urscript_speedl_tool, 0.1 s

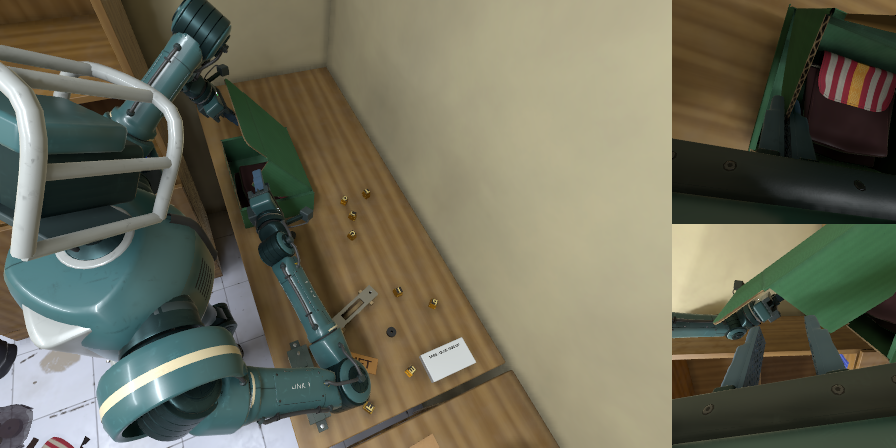R -124 707 556, -27 12 96, 30 95 -3, 41. L -238 779 844, 52 83 20, 42 -5 -90, 2. Base. Camera 965, 7 85 53, 100 -8 0

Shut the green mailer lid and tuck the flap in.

speedl(in_tool([0.012, -0.102, -0.011, 0.30, -0.29, 1.81]), a=5) # right
rq_move(161) # right
speedl(in_tool([0.000, 0.000, 0.000, 0.00, 0.00, 0.00]), a=5) # left
rq_move(247) # left
set_base([0.000, 0.000, 0.00])
